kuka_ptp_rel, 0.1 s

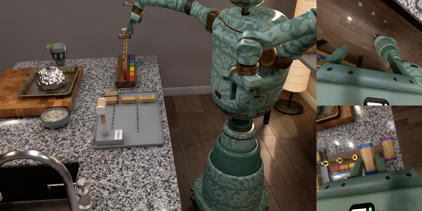R joints 101 96 -83 94 109 -89 40, 426 -623 239, 47 -14 -87, -28 -96 1, 34. L joints 18 135 -13 127 153 -82 41, 297 402 273, 0 0 -100, 0 -100 0, 110. Torso joints 385. Base. Camera 869 1189 837, -28 -81 -52, -94 34 -2

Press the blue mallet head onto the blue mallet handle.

R: PTP_REL {A1 -0.07, A2 -0.10, A3 -0.07, A4 -0.15, A5 -0.08, A6 0.17, A7 -0.10}
R: GRIP(0.0)
